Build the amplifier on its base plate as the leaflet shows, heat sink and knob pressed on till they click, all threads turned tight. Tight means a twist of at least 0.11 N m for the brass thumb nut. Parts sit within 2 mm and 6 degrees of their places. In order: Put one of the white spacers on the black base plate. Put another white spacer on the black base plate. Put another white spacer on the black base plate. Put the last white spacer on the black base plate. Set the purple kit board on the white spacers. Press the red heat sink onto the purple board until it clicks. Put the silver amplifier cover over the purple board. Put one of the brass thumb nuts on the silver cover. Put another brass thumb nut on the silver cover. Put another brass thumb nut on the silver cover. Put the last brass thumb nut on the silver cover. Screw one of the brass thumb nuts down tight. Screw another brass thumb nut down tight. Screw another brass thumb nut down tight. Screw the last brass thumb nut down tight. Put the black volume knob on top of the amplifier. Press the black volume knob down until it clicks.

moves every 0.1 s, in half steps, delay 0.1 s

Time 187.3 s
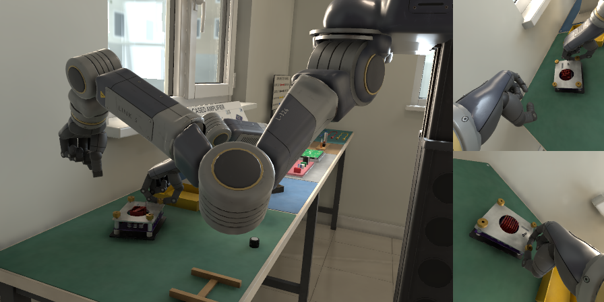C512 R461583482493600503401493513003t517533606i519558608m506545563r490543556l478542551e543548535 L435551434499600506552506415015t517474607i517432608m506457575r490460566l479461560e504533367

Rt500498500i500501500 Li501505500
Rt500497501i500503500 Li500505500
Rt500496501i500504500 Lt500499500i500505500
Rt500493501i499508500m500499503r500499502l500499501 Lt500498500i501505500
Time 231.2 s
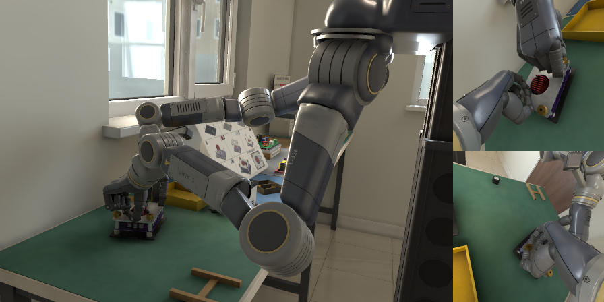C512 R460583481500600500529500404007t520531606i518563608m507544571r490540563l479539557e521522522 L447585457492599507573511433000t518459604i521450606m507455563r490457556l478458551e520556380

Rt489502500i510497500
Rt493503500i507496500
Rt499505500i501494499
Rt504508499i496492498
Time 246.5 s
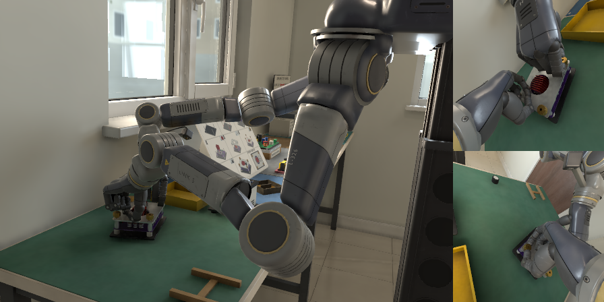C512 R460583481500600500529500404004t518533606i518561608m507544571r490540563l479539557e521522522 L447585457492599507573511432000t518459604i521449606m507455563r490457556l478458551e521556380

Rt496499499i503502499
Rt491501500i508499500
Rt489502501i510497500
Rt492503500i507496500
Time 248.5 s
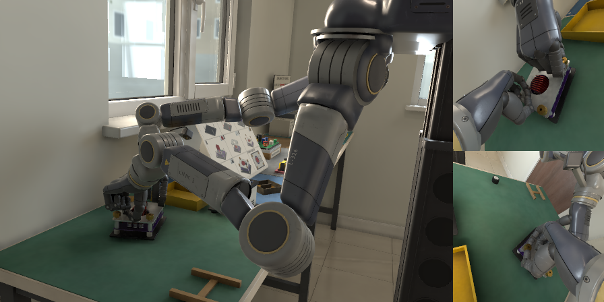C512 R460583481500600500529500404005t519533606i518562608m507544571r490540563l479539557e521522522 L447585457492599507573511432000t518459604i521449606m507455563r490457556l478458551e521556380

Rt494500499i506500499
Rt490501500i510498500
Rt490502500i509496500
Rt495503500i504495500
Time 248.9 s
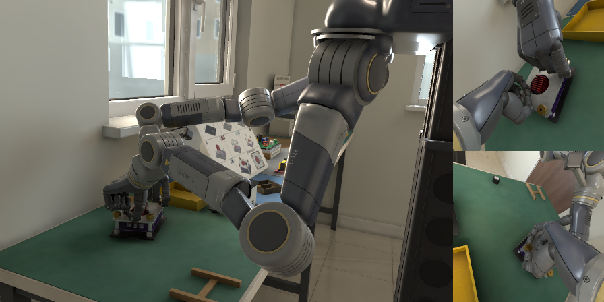C512 R460583481500600500529500404006t511532606i526562608m507544571r490540563l479539557e522522522 L447585457492599507573511432000t518459604i521449606m507455563r490457556l478458551e521556380

Rt501506499i498493498
Rt505509498i495491497
Rt506507498i495492497
hold
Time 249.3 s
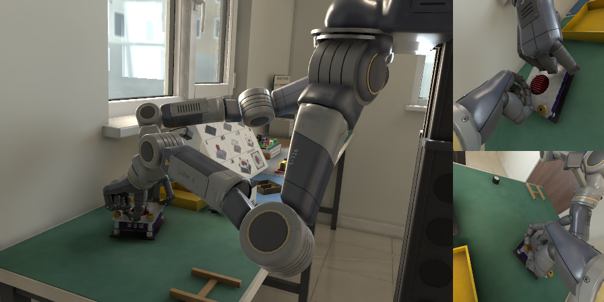C512 R460583481500600500529500404000t509536605i527557607m507544571r490540563l479539557e522522522 L447585457492599507573511433000t518459604i521449606m507455563r490457556l478458551e521556380

Rt506505498i496494497
Rt506505497
Rt507505497i496494496
Rt507506497i495494496
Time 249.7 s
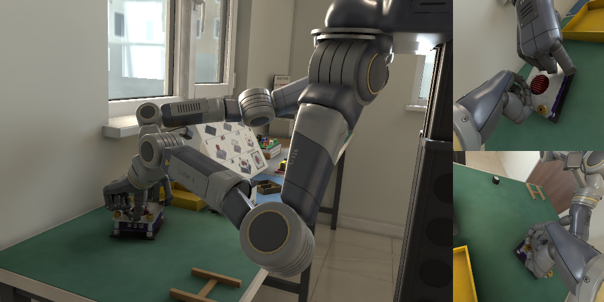C512 R460583481500600500529500404000t512535606i525558608m507544571r490540563l479539557e522522522 L447585457492599507573511433000t518459604i521449606m507455563r490457556l478458551e520556380

Rt506506496
Rt506507496i497493496
hold
Rt502499500i499500500
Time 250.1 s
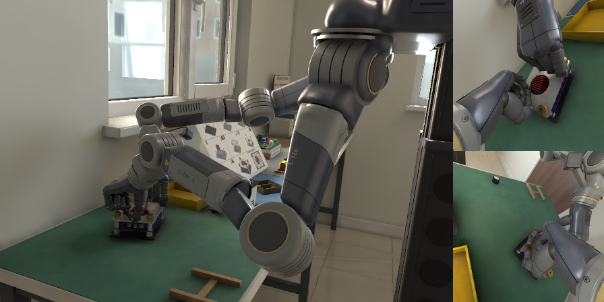C512 R460583481500600500529500404002t518534606i519559608m507544571r490540563l479539557e521522522 L447585457492599507573511433000t518459604i521449606m507455563r490457556l478458551e520556380

Rt501498500i499503500
Rt501497500i499505500
Rt500498499i500503499
Rt495499500i504501500
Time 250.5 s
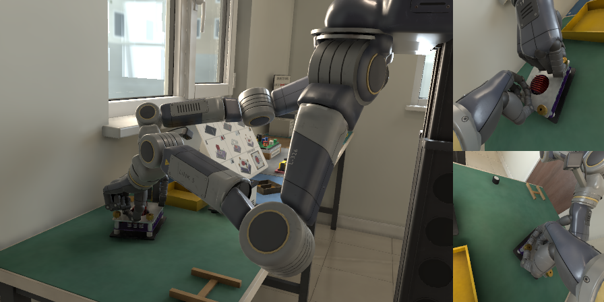C512 R460583481500600500529500404007t519532606i518563608m507544571r490540563l479539557e522522522 L447585457492599507573511433000t518459604i521449606m507455563r490457556l478458551e521556380

Rt490501500i508498500
Rt489502500i510496500
Rt493503500i507496500
Rt499505500i501494499
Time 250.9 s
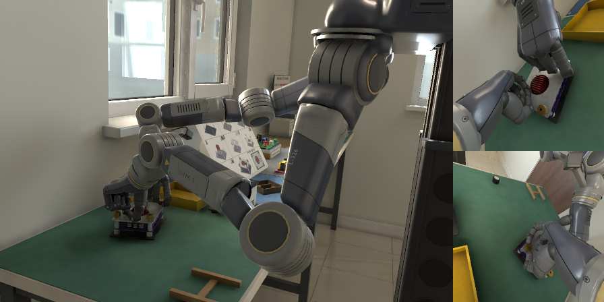C512 R460583481500600500529500404005t508533606i528561608m507544571r490540563l479539557e522522522 L447585457492599507573511432000t518459604i521449606m507455563r490457556l478458551e521556380

Rt504508498i496492497
Rt506509497i495491496
Rt506505498i496494497
Ri496494497
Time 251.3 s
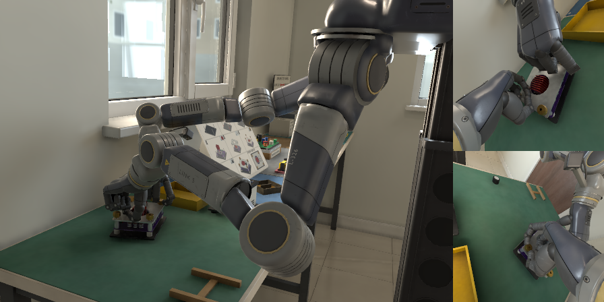C512 R460583481500600500529500404000t509537605i527556608m507544571r490540563l479539557e522522522 L447585457492599507573511433000t518459604i521449606m507455563r490457556l478458551e521556380

Rt506504498i495494497
Rt507505497i495494496
Rt507505497i495494496
Rt507506497i496494496
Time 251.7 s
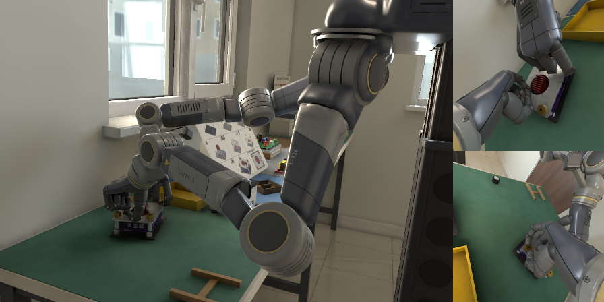C512 R460583481500600500529500404001t513535606i523558608m507544571r490540563l479539557e522522522 L447585457492599507573511433000t518459604i521449606m507455563r490457556l478458551e521556380

Rt507507496i497493496
hold
hold
Rt502499500i500501500
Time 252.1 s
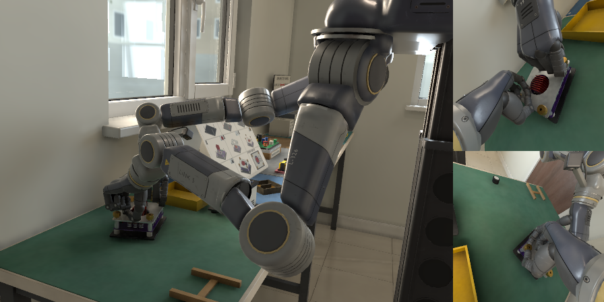C512 R460583481500600500529500404002t518534606i519559608m507544571r490540563l479539557e521522522 L447585457492599507573511433000t518459604i521449606m507455563r490457556l478458551e521556380

Rt501497500i499504500 L504524499
Ri499505499
Rt497498499i502503499
Rt492500500i507500500
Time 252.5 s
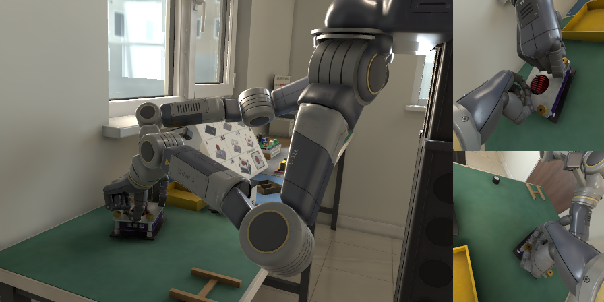C512 R460583481500600500529500404007t519531606i518564608m507544571r490540563l479539557e522522522 L447585457492599507573511432000t518459604i521449606m507455563r490457556l478458551e521556380

Rt489502500i510497500
Rt491502500i509496500
Rt496504500i503495500
Rt502507499i497493498
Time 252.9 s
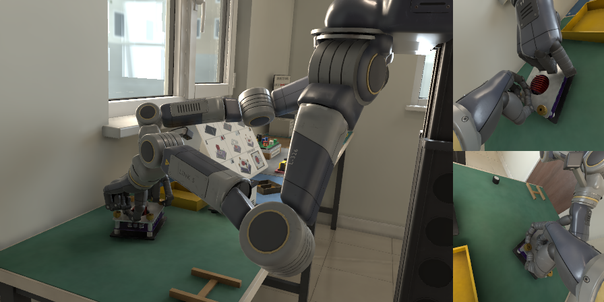C512 R460583481500600500529500404005t508533606i528561608m507544571r490540563l479539557e522522522 L447585457492599507573511432000t518459604i521449606m507455563r490457556l478458551e521556380

Rt506509498i495491497
Rt506506498i495492497
Rt506504498
hold
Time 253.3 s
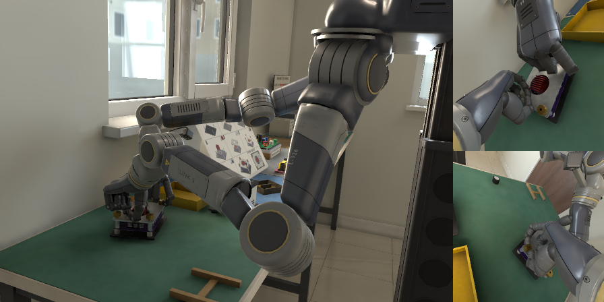C512 R460583481500600500529500404000t510537606i526557608m507544571r490540563l479539557e522522522 L447585457492599507573511432000t518459604i521449606m507455563r490457556l478458551e520556380

Rt506505497i496494496
Rt507505497i496494496
Ri496494496
Rt507506497i496494496
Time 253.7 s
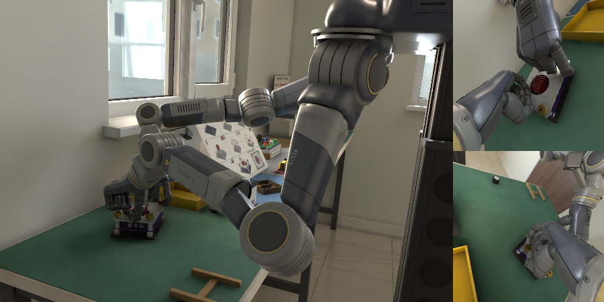C512 R460583481500600500529500404001t513535606i523558608m507544571r490540563l479539557e522522522 L447585457492599507573511432000t518459604i521449606m507455563r490457556l478458551e520556380

Rt507507496
hold
Rt503499500i499500500
Rt502498500i500503500
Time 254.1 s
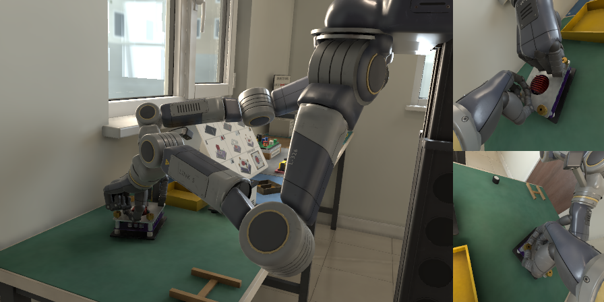C512 R460583481500600500529500404002t518534606i518559608m507544571r490540563l479539557e521522522 L447585457492599507573511432000t518459604i521449606m507455563r490457556l478458551e521556380

Rt502497500i500505500
Rt499498499i501503499
Rt494499500i505501500
Rt490501500i509498500
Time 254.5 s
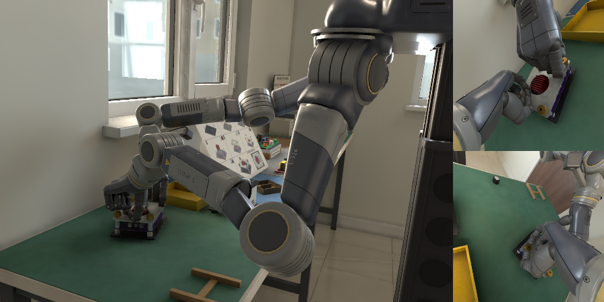C512 R460583481500600500529500404007t518531605i519564608m507544571r490540563l479539557e522522522 L447585457492599507573511432000t518459604i521449606m507455563r490457556l478458551e521556380

Rt489502500i509496500
Rt494503500i505495500
Rt500506499i500494498
Rt505508498i496492497
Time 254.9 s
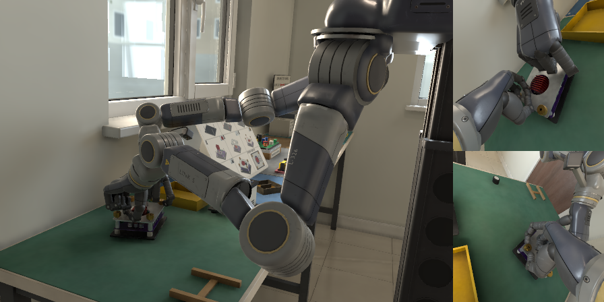C512 R460583481500600500529500404003t507534606i528559608m507544571r490540563l479539557e522522522 L447585457492599507573511432000t518459604i521449606m507455563r490457556l478458551e520556380

Rt506509498i495491497
Rt505505498i495493497
Rt506505498
Rt506504498i495494496
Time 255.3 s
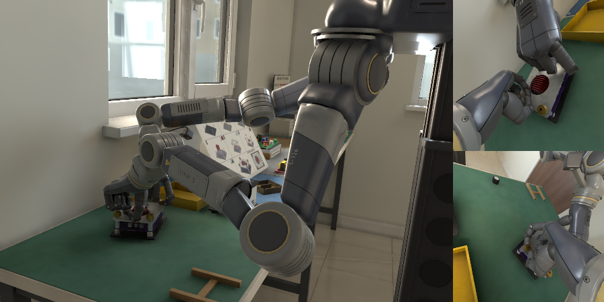C512 R460583481500600500529500404000t510538606i526557609m507544571r490540563l479539557e522522522 L447585457492599507573511432000t518459604i521449606m507455563r490457556l478458551e520556380

Rt507504498
Rt508505497i496494496
Ri497494496
Rt507506496i497493496
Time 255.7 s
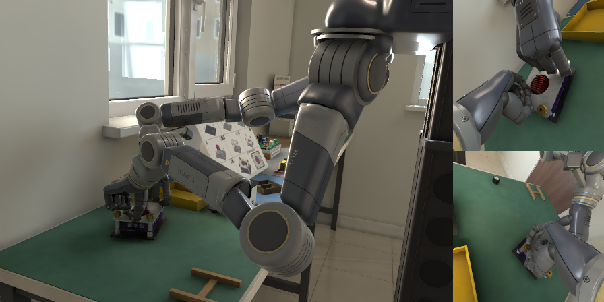C512 R460583481500600500529500404001t514535606i522559609m507544571r490540563l479539557e522522522 L447585457492599507573511432000t518459604i521449606m507455563r490457556l478458551e520556380

Rt506507496
hold
Rt503504497i500495497
Rt503500499i500501499
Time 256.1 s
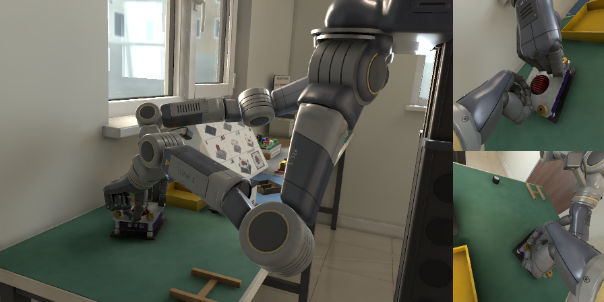C512 R460583481500600500529500404002t517534606i518559608m507544571r490540563l479539557e521522522 L447585457492599507573511432000t518459604i521449606m507455563r490457556l478458551e520556380

Rt503497500i499505500
hold
hold
Rt500499500i500501500
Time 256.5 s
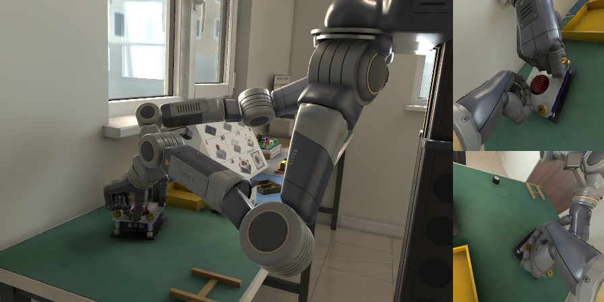C512 R460583481500600500529500404007t519531606i518564608m507544571r490540563l479539557e522522522 L447585457492599507573511432000t518459604i521449606m507455563r490457556l478458551e521556380

Rt499499500
Rt500501500
Rt499499501m500500502r500500501
Rt499498501i500501500m500500503r500500502l500500502
Rm500500503r500500502
R502502500t499497500i500502499r500500502
R504502501
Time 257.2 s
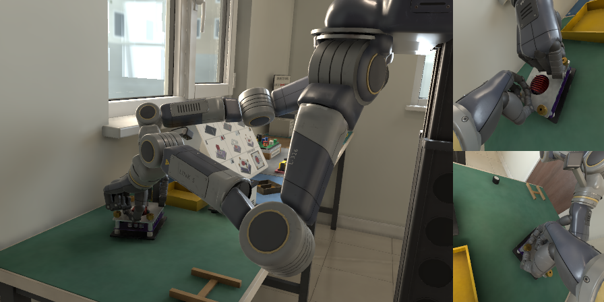C512 R460583481500600500529500404010t518529607i518565608m507543574r490540565l479539559e522522523 L447585457492599507573511432000t518459604i521449606m507455563r490457556l478458551e520556380

R506502501i500501500
hold
hold
hold
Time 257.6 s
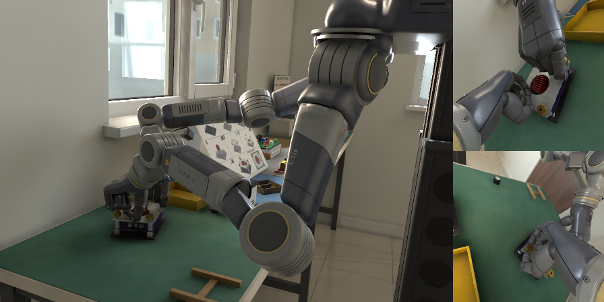C512 R461584481500600500529500404013t518528606i518567608m507543574r490540566l479539559e522523524 L447585457492599507573511432000t518459604i521449606m507455563r490457556l478458551e521556380

hold
R500500500
R498500500
hold
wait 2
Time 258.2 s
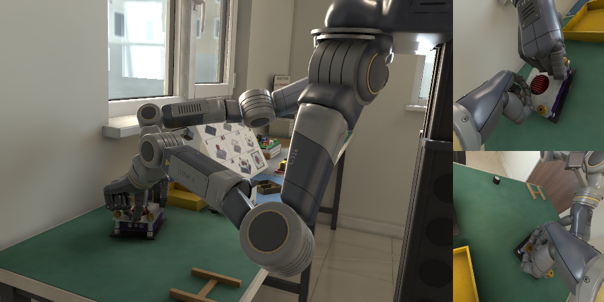C512 R461584481500600500529500404013t518528606i518567608m506543574r490540566l479539559e522523523 L447585457492599507573511432000t518459604i521449606m507455563r490457556l478458551e520556380

Rt500505500i500495500
hold
Ri500495500
Rt500502500i501495500
Ri501495500
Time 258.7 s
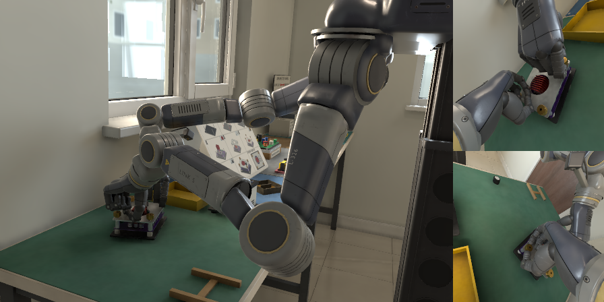C512 R461584481500600500529500404005t518532606i518561608m507543574r490540566l479539559e522523523 L447585457492599507573511432000t518459604i521449606m507455563r490457556l478458551e520556380

Rt500499499i500497499
Rt501508495i502491494m500500498r500500498l500500498
Rt502516491i503485489m500500497r500500497
Rt502518490i504483488m500500497r500500497l501500497
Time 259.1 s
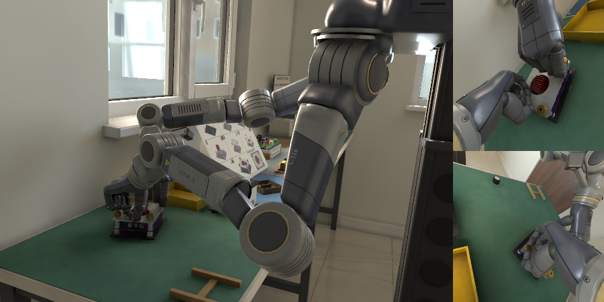C512 R461584481500600500529500404002t518534605i519558607m507544572r490540564l478539558e522523523 L447585457492599507573511432000t518459604i521449606m507455563r490457556l478458551e520556380

Rt502518491i503481489m500500497r500500497
Rt502518491m500500497r500500497l501501497
Rm500500497r500500497
Rt503518489m500500497r500500497l500500498
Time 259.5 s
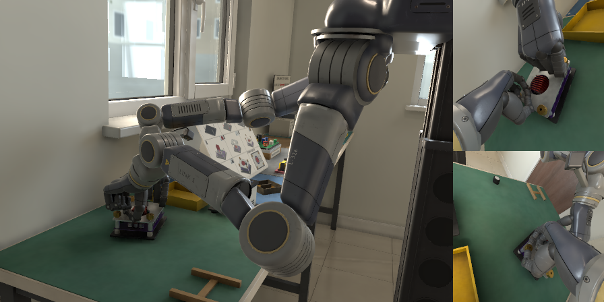C512 R461584481500600500529500404001t518534606i519558607m507544569r490540561l479540555e522523523 L447585457492599507573511432000t518459604i521449606m507455563r490457556l478458551e520556380

R500502502500506502500m500500497r500501497l500500498
R500502502500520502500
R500500502500528500500m500500497l500501498
R500500502500530500500r499501499e521518539
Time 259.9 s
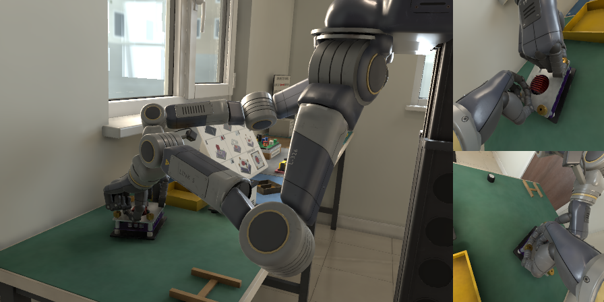C512 R461584481499600500517500401001t517535605i519558608m507544565r490541557l479540552e525526529 L447585457492599507573511432000t518459604i521449606m507455563r490457556l478458551e520556380

R500500502500530500500
R500500500498532500500m500501499r500501499l500501499
R500500500498532500500
R500500500500530500500
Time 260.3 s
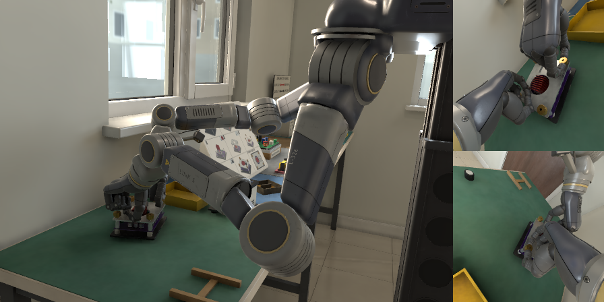C512 R461584481500600500496500400002t517534606i519558608m507544563r490542556l478541551e529530535 L447585457492599507573511432000t518459604i521449606m507455563r490457556l478458551e521556380

R500500500500530500500
R500500500500530500500
R500500500500524500500
R500500500500512500500
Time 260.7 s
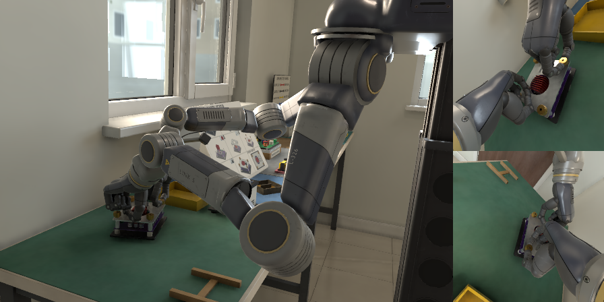C512 R461584482499600499472499404002t517534606i519558608m507545563r490542556l478541551e534534540 L447585457492599507573511432000t518459604i521449606m507455563r490457556l478458551e521556380

hold
hold
R500500500500514500500e506500511
R500500500500526500500
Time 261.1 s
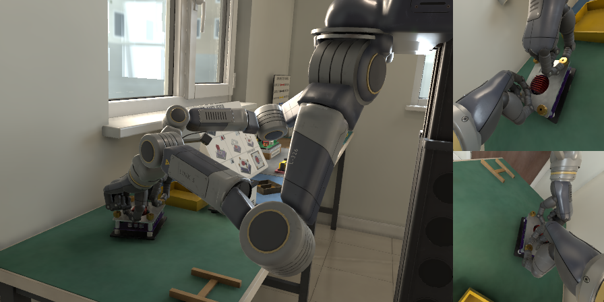C512 R461584482500600500469499405002t517534606i519558608m507545563r490542556l478541551e534535541 L447585457492599507573511432000t518459604i521449606m507455563r490457556l478458551e521556380

R500500500500528500500
R500500500500526500500
R500500500500518500500
hold
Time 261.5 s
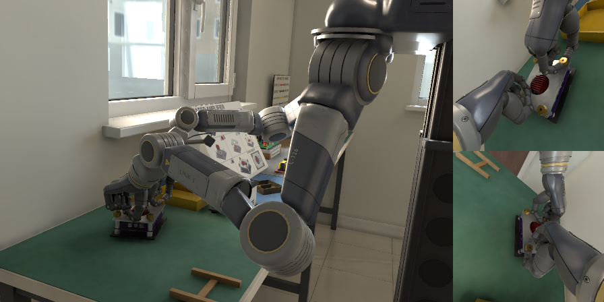C512 R461584482499600499451499413002t517534606i519558608m507545563r490542556l478541551e538536544 L447585457492599507573511432000t518459604i521449606m507455563r490457556l478458551e521556380

hold
R500500500500512500500
R500500500500524500500
R500500500502530500500
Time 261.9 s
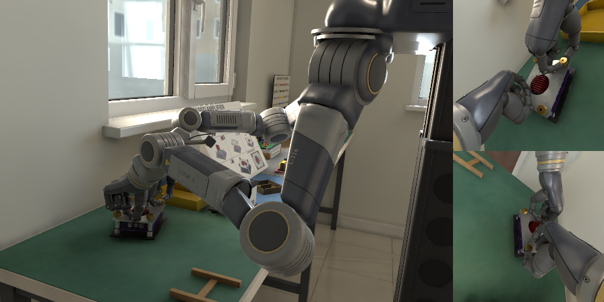C512 R461584482499600499442499419002t517534606i519558608m507545563r490542556l478541551e540538545 L447585457492599507573511432000t518459604i521449606m507455563r490457556l478458551e520556380

R500500500502528500500
R498500500500516500500
hold
hold
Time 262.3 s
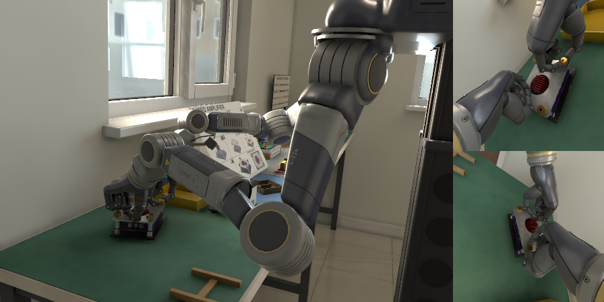C512 R461584482499600500432499427002t516534606i519558608m507545563r490542556l478541551e541539546 L447585457492599507573511432000t518459604i521449606m507455563r490457556l478458551e520556380

R498500500500514500500e499496504
R500500500500526500500
R500500500500530500500
R498500500500528498500
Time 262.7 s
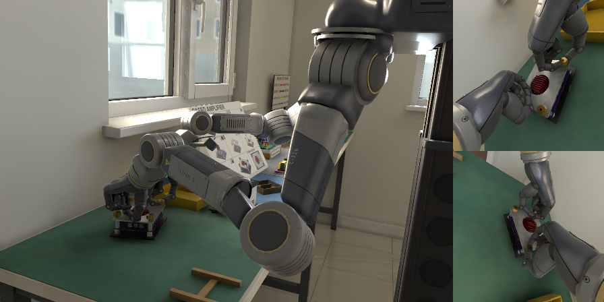C512 R461584482499600499421499438002t516535606i519558608m507545563r490542556l478541551e542540546 L447585457492599507573511432000t518459604i521449606m507455563r490457556l478458551e521556380

R498500500502518498500
hold
Rt507518489i503482488r499501499
hold
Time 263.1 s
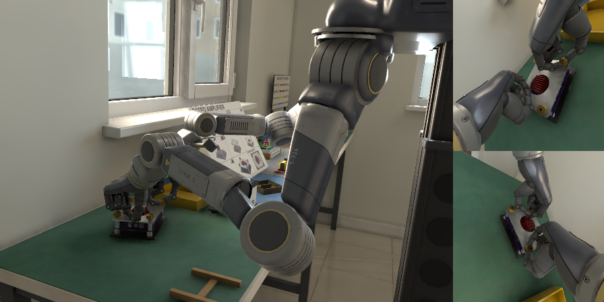C512 R461584482499600500417499444001t515535606i519557608m507545563r490543556l478541551e542540546 L447585457492599507573511432000t518459604i521449606m507455563r490457556l478458551e520556380

R496502501500504500500
R496502501500510498500
R498502502500518498500
R497502504500524498500
R495502503500524498500
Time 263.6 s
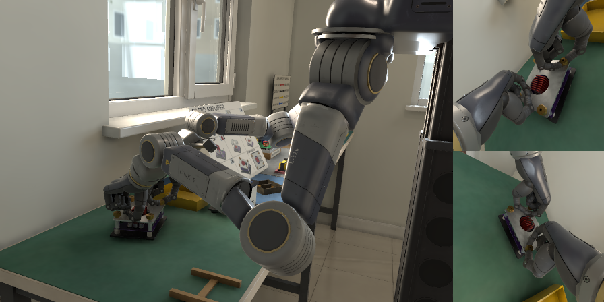C512 R461584482498600500414499448001t514535606i520557608m507545563r489543556l478541551e543541546 L447585457491599507573511432000t518459604i521449606m507455563r490457556l478458551e520556380

R495502503t509519488
hold
hold
R498500500500500500500
